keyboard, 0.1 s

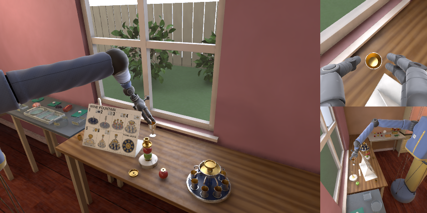R -96 744 1330, 50 86 8, 18 -1 -98, 70, tips 0 -47 176, 15 45 178, -15 45 178. Base. Camera 898, -2 44 90, 100 4 0

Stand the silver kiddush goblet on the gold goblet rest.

> d1 f9
